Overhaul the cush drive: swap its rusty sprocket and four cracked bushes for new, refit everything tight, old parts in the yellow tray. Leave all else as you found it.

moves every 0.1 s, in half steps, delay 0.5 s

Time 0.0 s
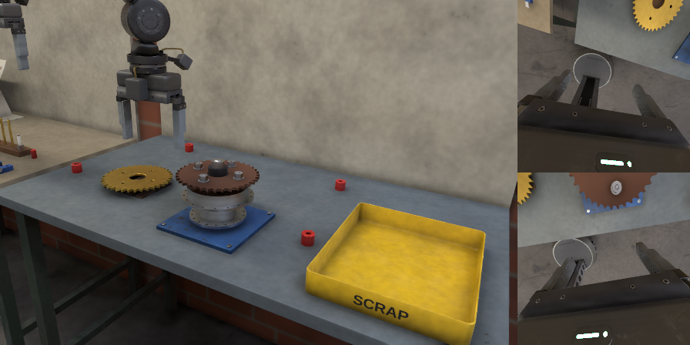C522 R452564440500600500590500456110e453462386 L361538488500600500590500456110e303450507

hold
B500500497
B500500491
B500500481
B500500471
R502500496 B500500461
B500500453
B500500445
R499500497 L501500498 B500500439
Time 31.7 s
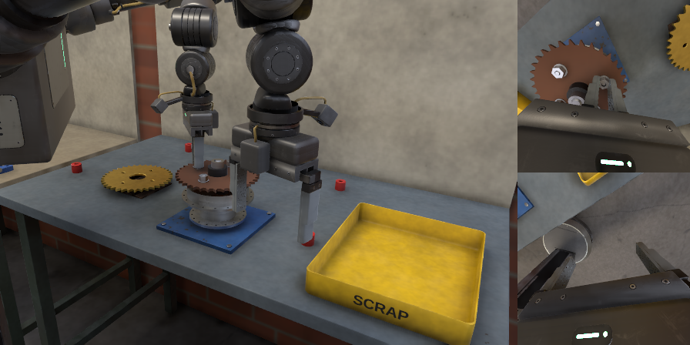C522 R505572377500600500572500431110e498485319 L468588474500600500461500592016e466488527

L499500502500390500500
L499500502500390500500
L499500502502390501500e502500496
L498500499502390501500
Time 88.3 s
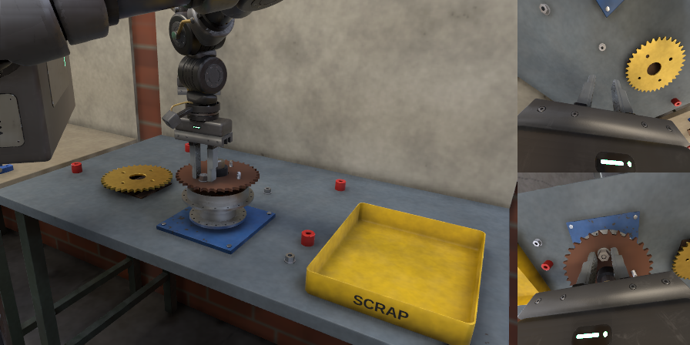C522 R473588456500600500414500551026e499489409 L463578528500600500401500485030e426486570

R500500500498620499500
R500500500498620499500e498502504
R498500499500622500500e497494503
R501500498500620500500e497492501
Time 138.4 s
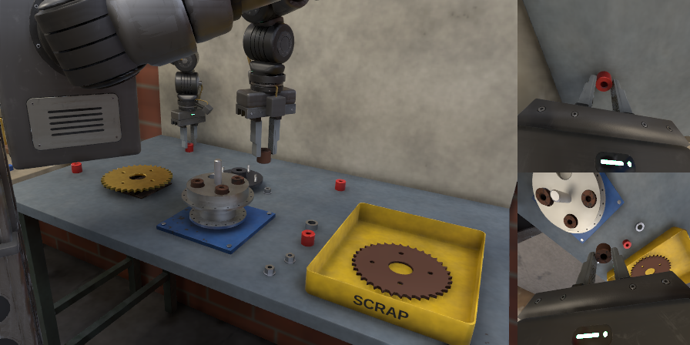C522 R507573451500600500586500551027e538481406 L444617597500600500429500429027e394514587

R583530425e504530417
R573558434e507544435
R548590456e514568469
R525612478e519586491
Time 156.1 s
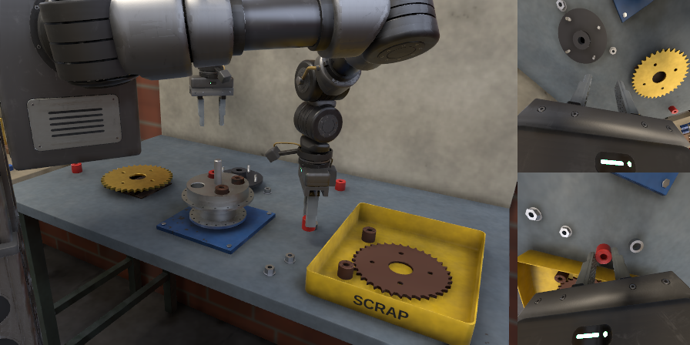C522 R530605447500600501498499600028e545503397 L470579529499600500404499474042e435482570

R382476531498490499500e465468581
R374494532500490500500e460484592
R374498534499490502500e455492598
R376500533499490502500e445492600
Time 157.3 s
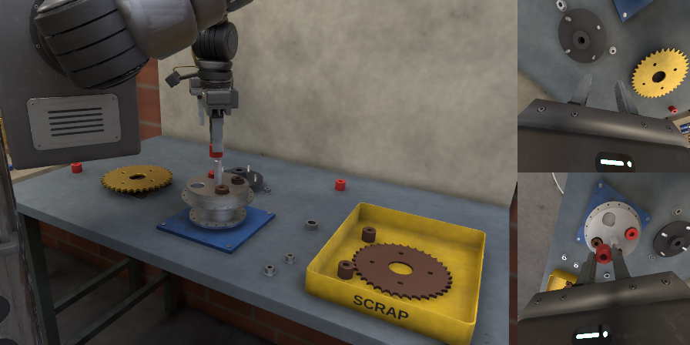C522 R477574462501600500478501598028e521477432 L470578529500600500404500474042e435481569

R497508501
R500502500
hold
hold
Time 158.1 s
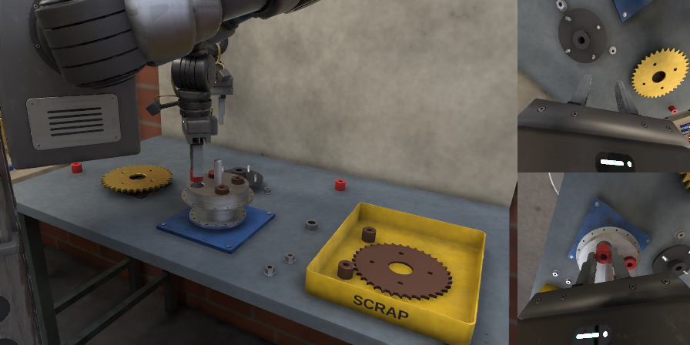C522 R468589464500600500474501597028e517490443 L470578529500600500404500474042e435481569

hold
hold
hold
R500504500
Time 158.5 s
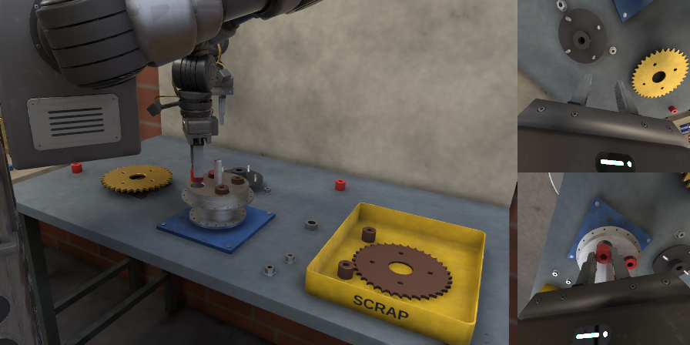C522 R469589464500600500474500597028e517490443 L470578529500600500404500474042e435481569

R501508503
R501510503
R499510502
R500510500
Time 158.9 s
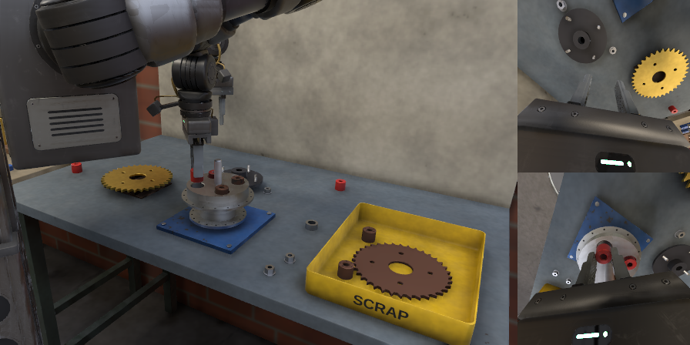C522 R469589464500600500474500597028e517490443 L470578529500600500404500474042e435481569

R500510500
R500510500
R500510500
R500510500
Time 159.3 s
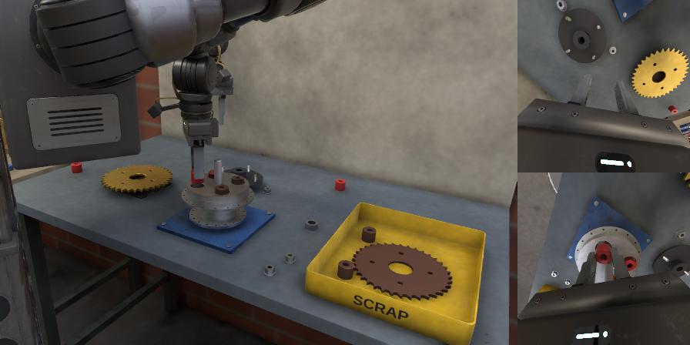C522 R469590465500600500474500597028e517491443 L470578529500600500404500474042e435481569

R500512500e496504505
R500512500
R500510500502500501514
R500506500
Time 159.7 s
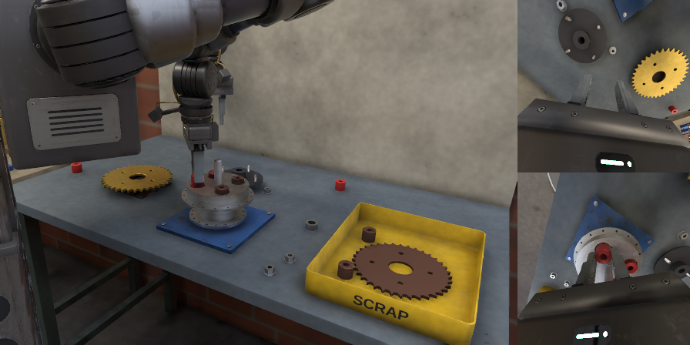C522 R469592465500600499474501597028e517493444 L470578529500600500404500474042e435481569

hold
hold
hold
hold
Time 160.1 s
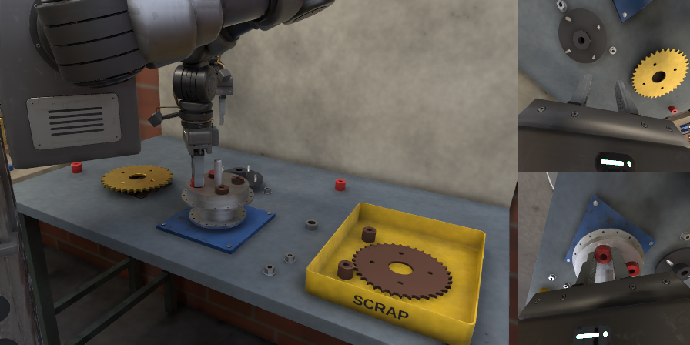C522 R469595465500600499474501597028e517494445 L470578529500600500404500474042e435481570

R500470500
R502438501
R514412504
R530406507
R567434516498500499500
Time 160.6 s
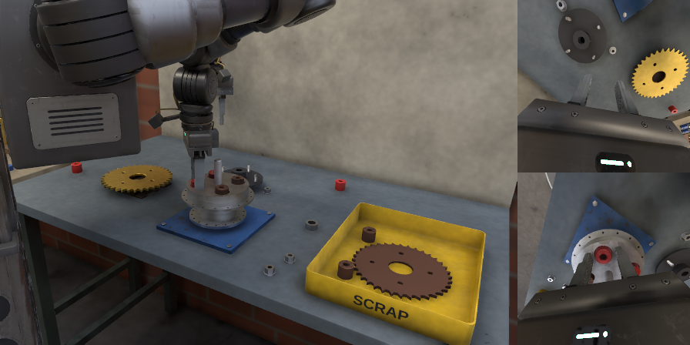C522 R469596465500600500474500597042e517495444 L470578529500600500404500474042e435481570

R596478525498500499503
R594530524e537522466
R571566518
R537576510
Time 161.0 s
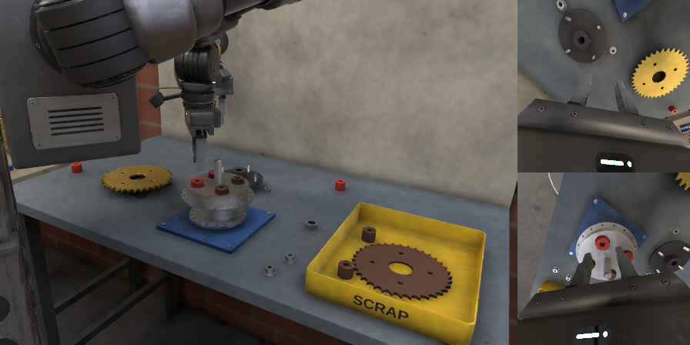C522 R471582465500600501474499597042e518486441 L470578529500600500404500474042e435481570

R512568503
R500552500
R498534499
R501520498
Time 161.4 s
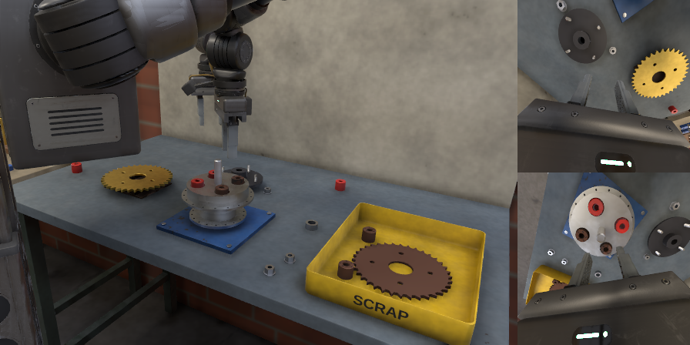C522 R488581469500600500474500597045e525481431 L471578529500600500404500474042e435481570

R500510500502500501460
R500504500500500500460
R498502499500500500460
R498500499500500500470
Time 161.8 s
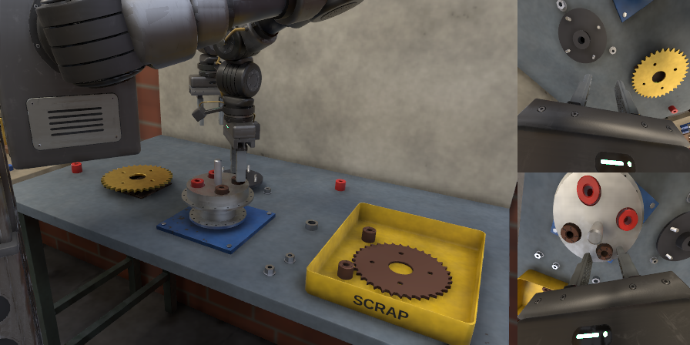C522 R491593470500600499474501597045e527493432 L470578529500600500404500474042e435481570

R499500497
hold
hold
hold
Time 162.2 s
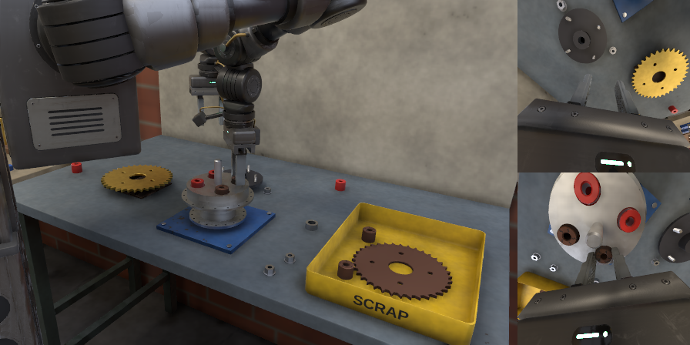C522 R491595470500600500474500597028e528495433 L470578529500600500404500474042e435481570

hold
R499466497
R502430496
R507398488e497414466
R520392474
R547422444
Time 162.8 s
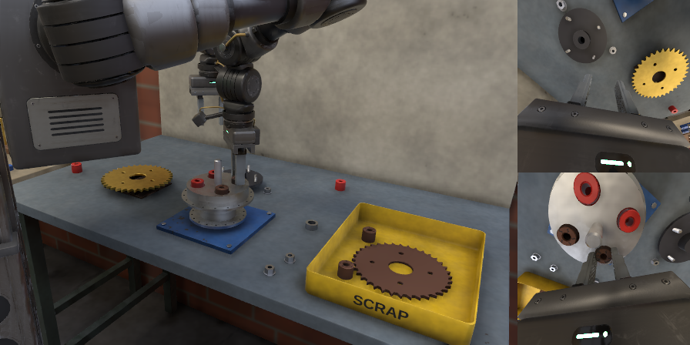C522 R491595470500600500474500597028e528495433 L470578529500600500404500474042e435481570

R572464416
R587492401
R588500399e544496375
R586500398
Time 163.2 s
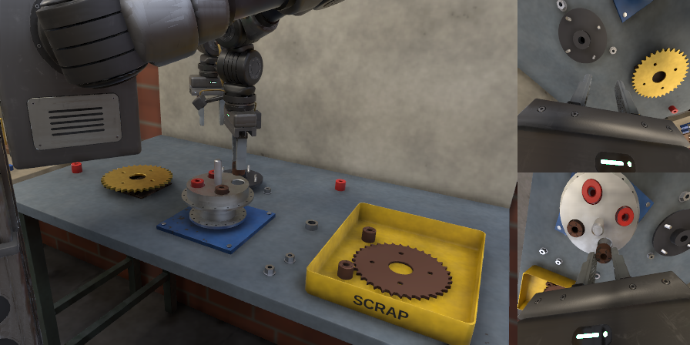C522 R492583469500600500474500597028e527485429 L471578529500600500404500474042e435481570

R584498399
R584498399
R586500400e508510372
R588500399e498510375
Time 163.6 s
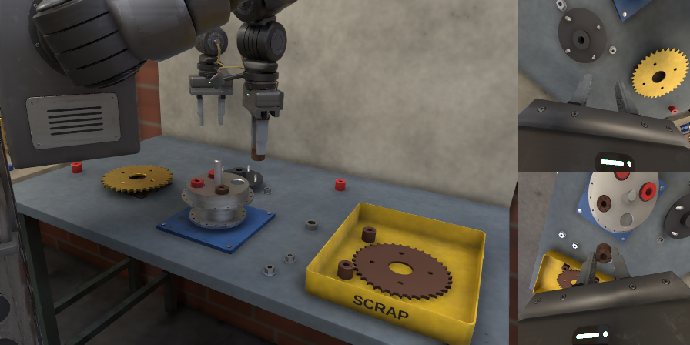C522 R504572454500600500474500596028e535477408 L470578529500600500404500474042e435481570

R586504400e492516383
R581520405e492530400
R573546414e494542419
R553582440e505558454
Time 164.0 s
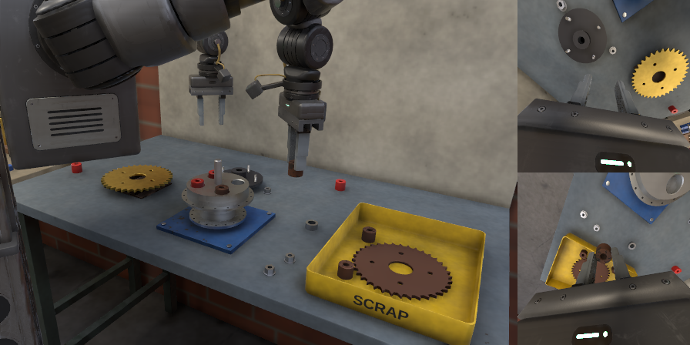C522 R522572433500600500474499596028e541478380 L470578529500600500404500474042e435481570

R532612468e515570487
R514628489e521590507
R505628498e519598513
R499604502
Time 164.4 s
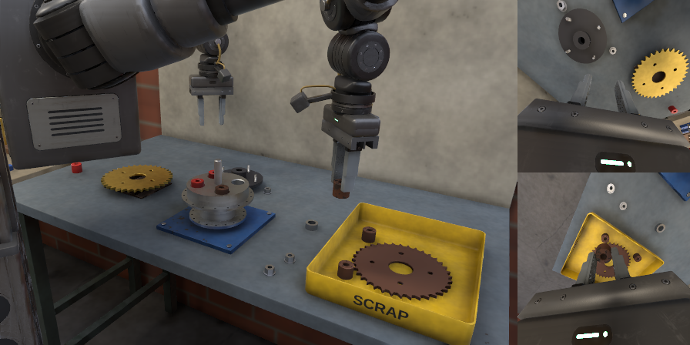C522 R540574412500600500474499597028e540482355 L470578529500600500404500474042e435481570

R498576504
R498548504
R498532504
R498520504
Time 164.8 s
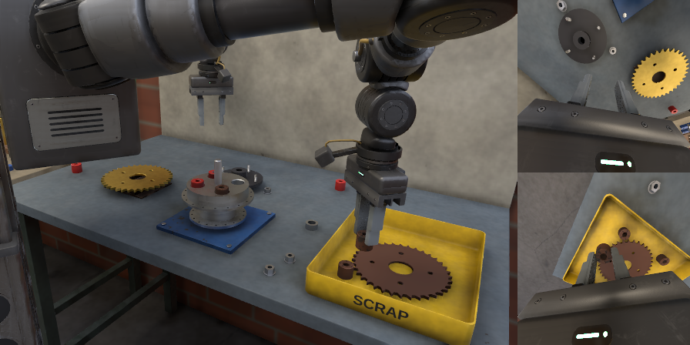C522 R547595403499600500474500597028e542497350 L470578529500600500404500474042e435481570

R499512502500500500512
hold
hold
hold
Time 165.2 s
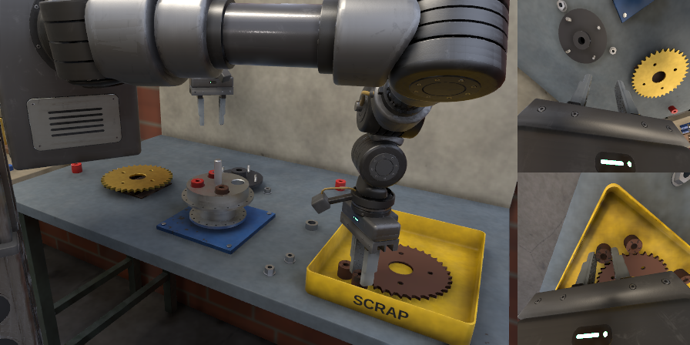C522 R547612403500600500474500597028e544509352 L471578529500600500404500474042e435481569

hold
hold
R500470500500504500500
R500438500500508500500
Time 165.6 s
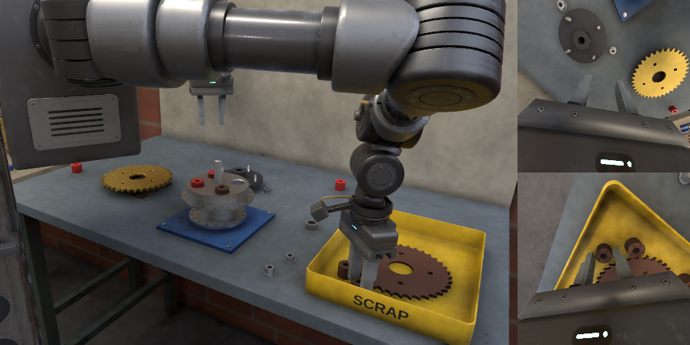C522 R547615403500600500474500597039e544511353 L471578529500600500404500474042e435481569

R500404500501520498500e491440481
R496388500500530500500e488430482
R490380507500536500500e486428487
R480386515499540502500e487434499
R457406533499544502500e493438521
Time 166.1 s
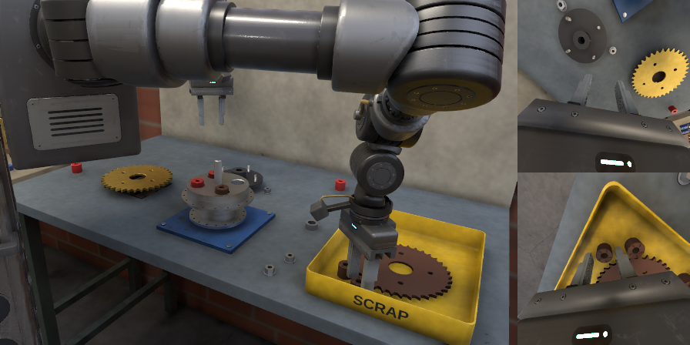C522 R547614403500600500475500597040e544510352 L471578529500600500404500474042e435481570

R434430556499546502500e498432554
R415460570499544502500e504444580
R405484576497540501503e509466603
R402498579500538500500e508480615
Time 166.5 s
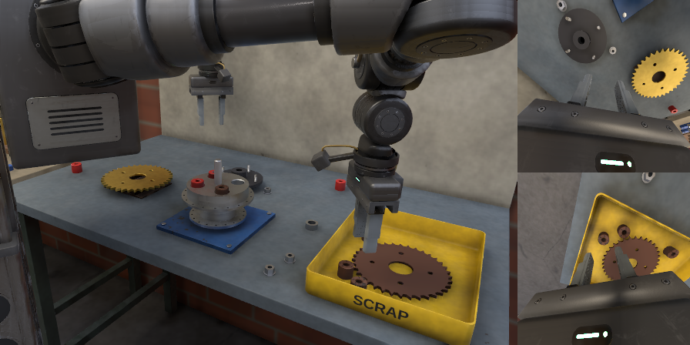C522 R547591403501600501493499600040e541497348 L470578529500600500404500474042e435481570

R403502577500536500500e503486622
R403500575501536503500e491482625
R403500577501536503500e481486632
R402500579502536501500e474488633
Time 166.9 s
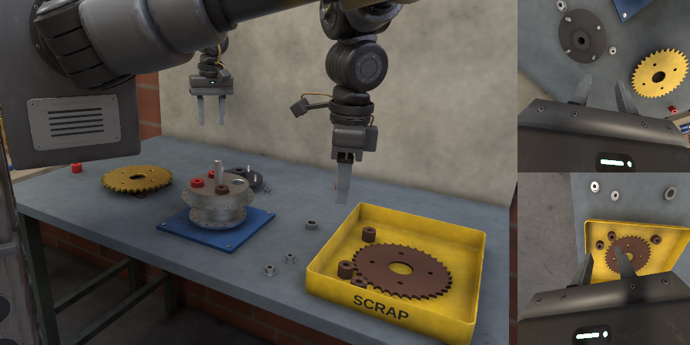C522 R535576413501600501525499597040e541484357 L470578529500600500404500474042e435481569

R403502577502534501500e464492631
R403500577499536502500
R406506574499536502500
R422534562502538501500
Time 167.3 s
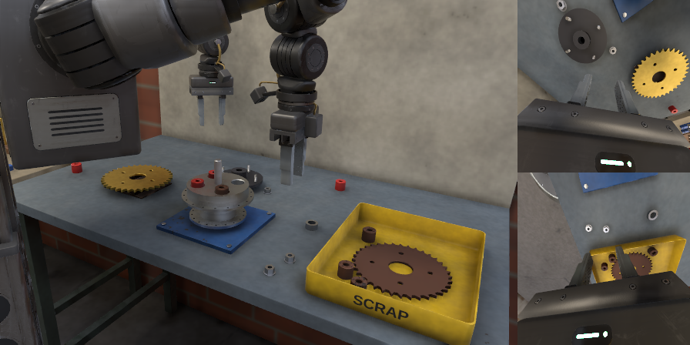C522 R515576430501600500550500587043e541480382 L471578529500600500404500474042e435481569

R444566543502536501500
R471576520502526501500
R493568506502516501500
R503550499
